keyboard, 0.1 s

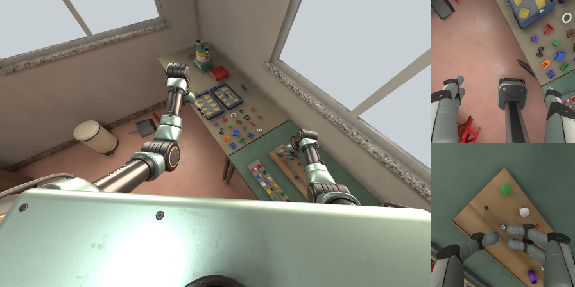R 424 821 341, -1 100 0, 99 1 -11, 12, tips 0 -15 129, 12 14 131, -12 14 130. L -138 591 487, 0 100 0, 100 0 -5, 126, tips 0 75 145, 12 -74 147, -12 -74 147. Base. Camera 852, 0 88 47, 100 0 0

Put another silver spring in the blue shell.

R> d1 f2 x1
